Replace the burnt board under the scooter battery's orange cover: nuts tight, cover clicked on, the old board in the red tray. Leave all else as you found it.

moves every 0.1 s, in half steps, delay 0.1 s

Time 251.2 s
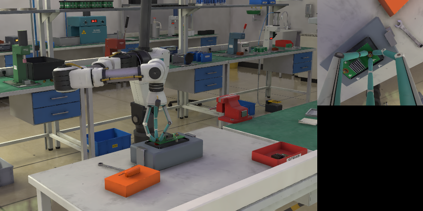C513 R494637691501600500406500535018t500485699i514507698m487509699e405572688

R501498503499350502500
R501500503500350500500
R499500502500350500500
R499500502500350500500
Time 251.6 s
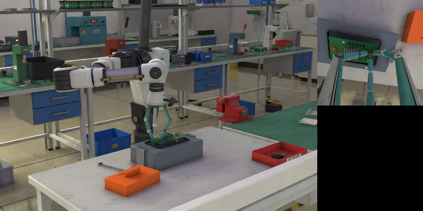C513 R494637691500600500410500456017t500485699i512507699m487509699e406572687

R501500503500350500500e493496503
R501498503500350500500i502499500
R501498503500350500500
R501498503500350500500
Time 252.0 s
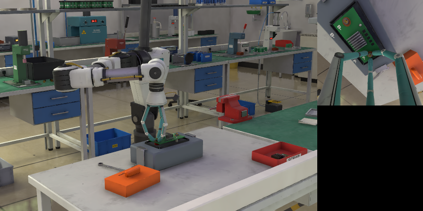C513 R494637691500600500470500405017t500485699i513507699m487509699e406572687

R500498504500350500500
R500498504500350500500
R501498503500350500500
R501498503500350500500i501500501m500500501
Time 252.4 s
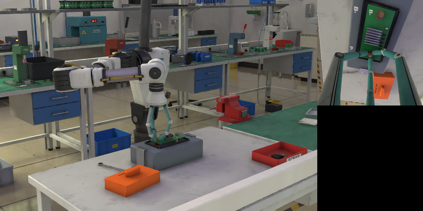C513 R494637691500600500557500418018t500485699i514506699m487509699e405572688

R501498503500358500500t500501501i499501501m500499501e493496503
R501498503500396500500t500503501i497500501m502498501
R501500503t500504501i496499501m503498501
Rt500505500i496498500m504498500
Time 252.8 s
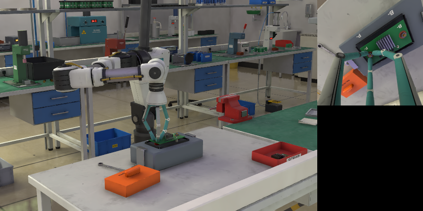C513 R494637691500600500594500465014t500487700i512507700m488507699e405572688

R501500503498500499500t500501500i495497500m505497500
R501502503500544500500t500503499i497498499m503498499
R501502503500590500500t500507498i492495497m508496497
R501502503500626500500t500508497i492497497m507496497
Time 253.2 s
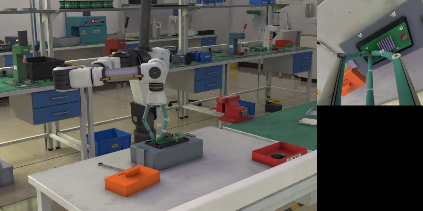C513 R494637691500600500589500454011t500489700i510505700m490507700e405572688

R501502503500644500500t500507498m506495497
R501500503500650500500m506494497
R501500503500652500500
R501500503500652500500
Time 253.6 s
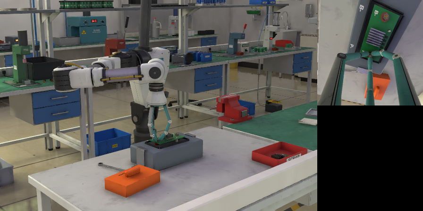C513 R494637691500600500541500409010t500489700i510505700m490506699e405572688

R499500502500652500500e491496503
R499500502500652500500
R499500502500652500500
R499500502500652500500
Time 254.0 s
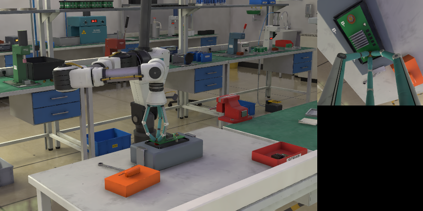C513 R494637691500600500463500407010t500489700i510505700m490506699e405572688

R499500502500652500500
R499500502500652500500
R500500504500654500500
R500500504500654500500
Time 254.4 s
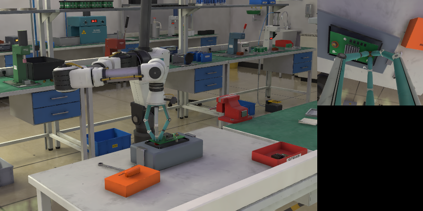C513 R494637691500600500407500463010t500489700i510505700m490506699e405572688

R500500504500652500500e493496503
R500500504500652500500
R500500504500652500500
R501500503500652500500
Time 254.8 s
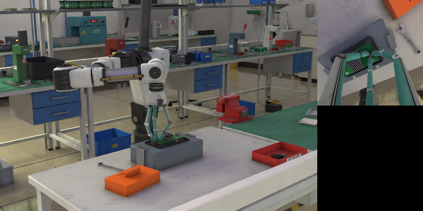C513 R494637691500600500409501542010t500489700i510505700m490506699e405572688

R501500503500652500500
R501500503501652498500i492498498
R500500504501652498500
R500500504501652498500e495496504
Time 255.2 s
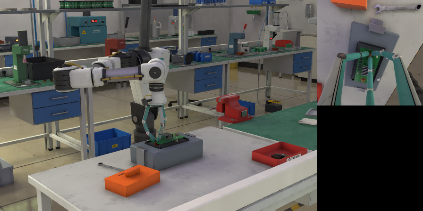C513 R494637691500600499468501595009t500489700i510505700m490506699e405572688

R500500504502652501500
R501500503502652501500
R501500503500644500500
R501500503500606500500i491499497m506494497
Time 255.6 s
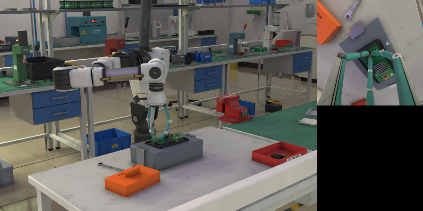C513 R493637691500600500547500588010t500489700i510505700m490507699e405571688

R501500503500562500500
Ri490501497m505493498
hold
hold
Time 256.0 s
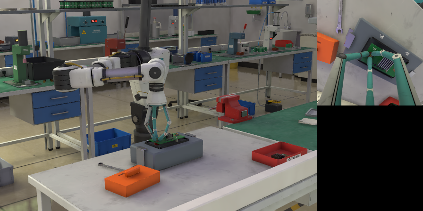C513 R493637691500600500575500566009t500490700i508507699m490505699e405572688

Ri494495498m506497498
Rt500504498i496496498m505498498
Rt500501499i498499499m502499499
Rt500499500i500501500m499500500
Rt500499500i501501500m498500500
Rt500498500i501501500m498501500
Rt500497500i502502500m498501500
Rt500494500i505502500m496503500
Rt500494500i506502500
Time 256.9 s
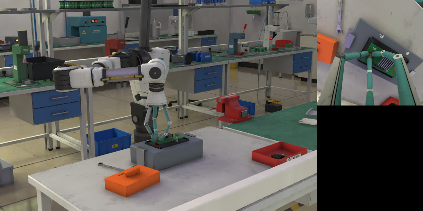C513 R493637691500600500575500566013t500487699i509509699m488505699e406572687

Ri506500501m497503501
Rt500500501i505500501m498503501
R500496504t500501500i504499501
R500480504
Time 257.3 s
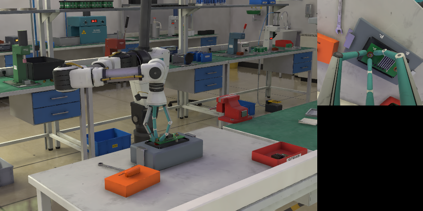C513 R493637691500600500575500566023t500482699i515510699m485508699e406572687

R500460504m499502501
R501446503i499500500m501500500
R502446504i497500500m502499500
R501460503
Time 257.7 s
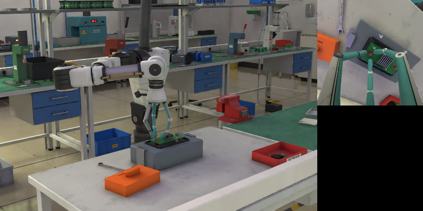C513 R493633691500600500575500566025t500483699i517509700m484510700e406571687

hold
hold
hold
hold
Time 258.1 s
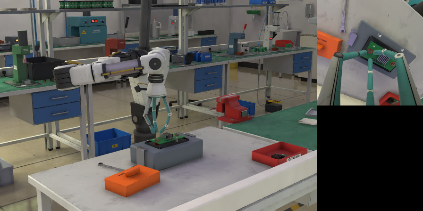C513 R493628691500600500575500566022t500483699i515509700m486509700e406570687

Rm499500500
Rt500489504i510505503m490505503
Rt500463507i532518506m468518506
Rt500439503i554531503m447531503
Rt500439496i555532496m445532496
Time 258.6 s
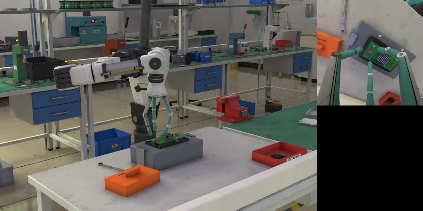C513 R493628691500600500575500566097t500444706i547527706m453527706e406570687

Rt500460493i536521493m463521493
hold
hold
Rt500499500
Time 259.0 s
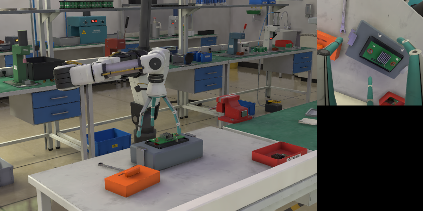C513 R493628691500600500575500566175t500404699i583548699m417548699e406570687

B499500500
B491500500
B477500500
B461500500
B449500500
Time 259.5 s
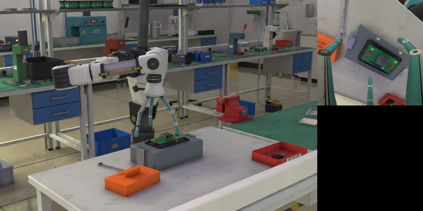C513 R488629697500600500575500566175t500403700i583548699m417548699e400570693

B443500501
B445500501
B452500500
B464500500
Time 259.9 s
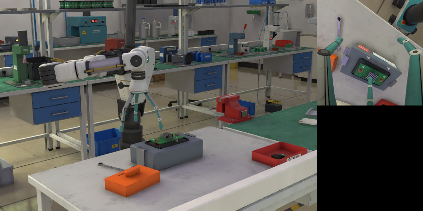C513 R473628711500600500575500566175t500403699i583548699m417548699e388570705

B481500500
hold
hold
hold
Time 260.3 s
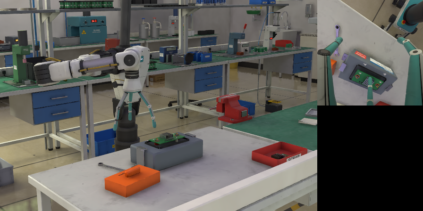C513 R469629715500600500575500566175t500403699i583548699m417548699e381570711

hold
hold
hold
R495498492500482500500t500504500i496498500m504498500
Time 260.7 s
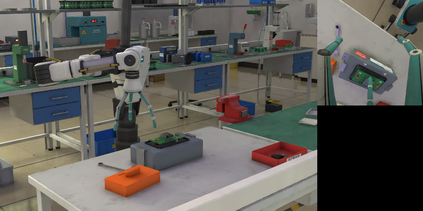C513 R468628715500600500575500566175t500403699i583548699m417548699e381570711

R490498482500462500500t500510500i491495500m509495500
R484500466500436500500t500512500i489494500m511494500
R480502454500418500500t500511500i490494500m510494500
R477502447500406500500t500511500i490494500m510494500
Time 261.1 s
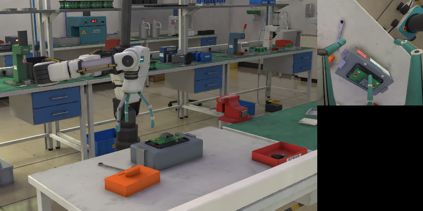C513 R466629711500600500555500584152t500417700i571541699m429541700e379571712

R476502444500400500500t500511500i490494500m510494500
R475502443498396499500t500511500i490494500m510494500
R476502442498394499500t500511500i489494500m511494500
R476502442497394501500t500511500i489494500m511494500
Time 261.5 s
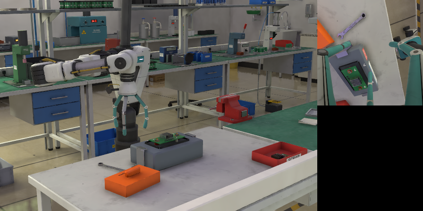C513 R463629703500600501510499599126t500430700i559534699m440534699e377571714

R476502442497394501500t500511500i489494500m511494500
R475502443497396501500t500511500i490494500m511494500
R475502443500396500500t500511500i490494500m510494500
R475502443500396500500t500512500i490494500m510494500
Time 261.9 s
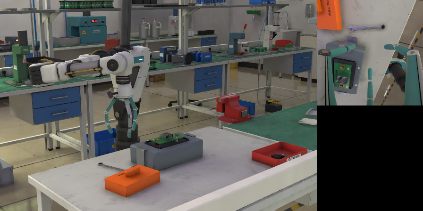C513 R459630693500600500455500589095t500445700i546527699m454527699e375571715

R476504442500394500500t500512498i490494491m510494491
R476510442498394499500t500512487i490494481m510494482
R476520444498396499500t500512476i490494470m510494471
R477542447498402499500t500512472i491495478m509495478
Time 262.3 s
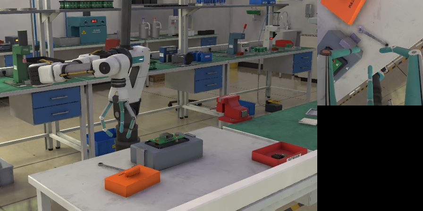C513 R455632683500600501414500551060t500462691i530518685m469518685e374572715

R480564454497412501500t500511481i491495488m509495487
R486588467497438501500t500510492i492496497m508495496
R490598482497464501500t500503498i497498499m503498499
R496594495t500504498i496498498m504498498
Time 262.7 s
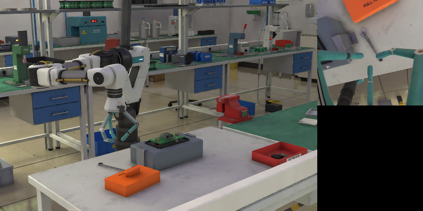C513 R453642676500600500400500509033t500476667i519511667m481511667e373573716

R497576501t500503500i499499500m501499500
R500548504t500502500i498498500m503499500
Rt500500501i500500501m500500501
Rt500501500i499499500m501499500
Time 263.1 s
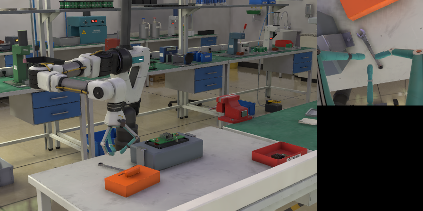C513 R452654675499600500400499505028t500479667i517510667m483510667e373575716

R501500503t500501501i500500501m499500501
hold
hold
hold
R501518503
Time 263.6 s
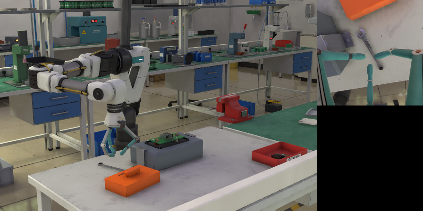C513 R452655675500600499400500505028t500480668i517510668m482510668e373575716

R502542501
R500564500501502498500
R500574500
R499562502
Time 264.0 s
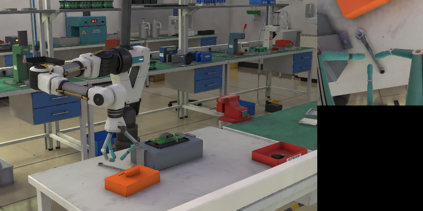C513 R452661675500600500400500505028t500480668i517510668m482510668e374576716

R499546502
R501526503
hold
hold
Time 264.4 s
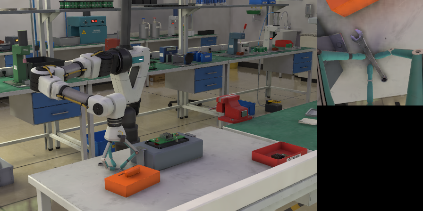C513 R452669675500600500400500506028t500480668i517510668m482510668e374577715

hold
R501498503
Rt500505500i495498500m505498500
hold
Rt500505500i495497500m505497500
Rt500505500i500499500m505497500
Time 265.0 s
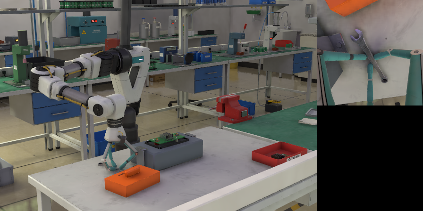C513 R452669675501600500400501506020t500484667i514508668m486509668e374577715

Rt500505500
Rt500505500m505498499
Rt500505500m505498499
Rt500505500m505498500
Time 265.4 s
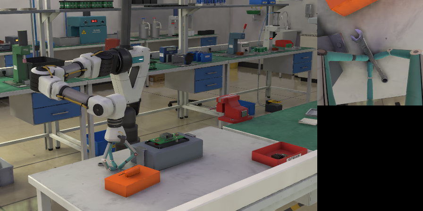C513 R452669675501600500400501506014t500489668i515508668m490505668e374577715

Rt500505500m505498500
Rt500505500i499499499m505498500
Rt500502500m502500500
Rt500502497i495497497m503499497
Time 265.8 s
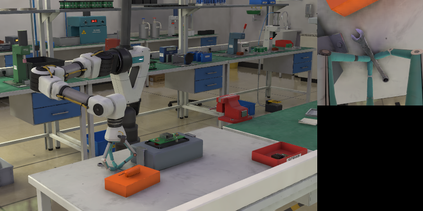C513 R452669675500600500400500506008t500494667i516509668m494503667e374577715

Rt500503496i493496496m505498496
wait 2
Rt500503499
Rt500502500i495497499m503499499
hold
Rt500502499m504499498
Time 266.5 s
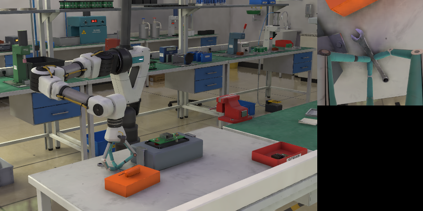C513 R452669675500600500400500506007t500495667i516509667m494503668e374577715

Rt500503499i494497498
Rt500503498m505498497
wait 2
R501492503
R501484503
R501470503
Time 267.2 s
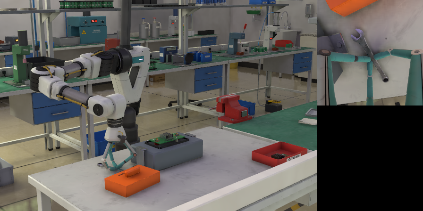C513 R452669675500600500400500506007t500495666i516509667m494503667e374577715

R501454503t500502499i495497498m503499498
R501436503
R500428500m504499498
R499436483496504495500i494497497
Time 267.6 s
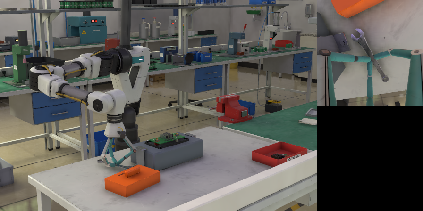C513 R452663675501600500400501506007t500495666i516509668m494503667e373576716

R498454463492508490500t500503499i494496497m505498497
R496478443486512484500
R497496431483514482500
R497506427482514479500
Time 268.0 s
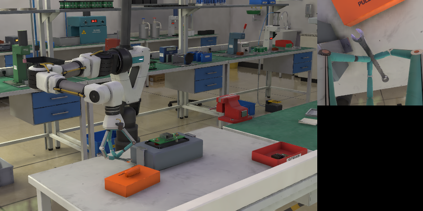C513 R452656670505600497401505509007t500495667i516509668m494503667e372575717

R498510425481514478500
R498510430484514478500
R497510438484512480500
R498512458490508486500
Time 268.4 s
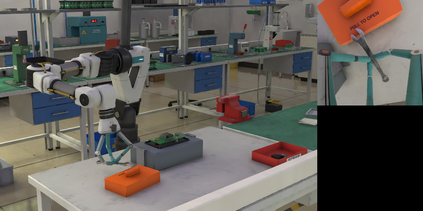C513 R453658656516598486403519516007t500495667i516509668m494503667e369575719

R499514476
R501518491496502495500
R501518498
R499512502
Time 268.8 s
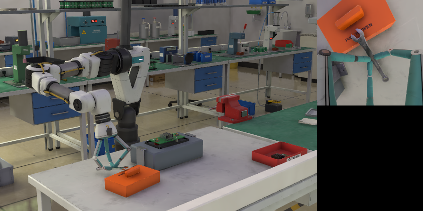C513 R453661651521596482405524518007t500495667i516509668m494503667e369575719

hold
hold
R500498504
hold
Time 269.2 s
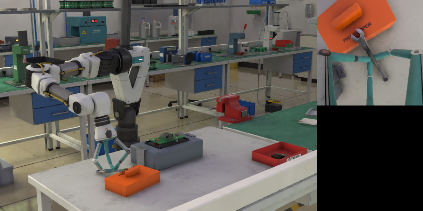C513 R453662651521596482405525518007t500495667i516509668m494503667e369575719

hold
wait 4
Rt500501499i494497497m503499498
Rt500495500i497498498m498502499
Rt500488501i500500499m491506500
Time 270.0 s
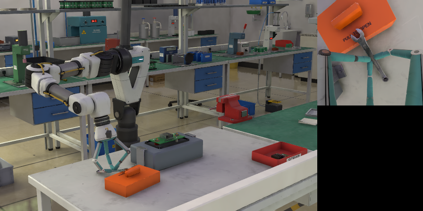C513 R453662651521596482405525518008t500494666i515509668m493503667e368575719

Rt500486501i502501499m489507500
Rt500489501i503501500m491506500
Rt500496500m496503500
Rm499501500
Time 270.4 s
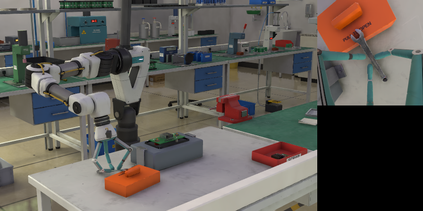C513 R453662651521596482405525518028t500479668i517510667m483510667e368575719

Rt500501500
R500492504
R497486505499498502500
R497484505498490503500
R495486504494476506500
R497492501490456508500
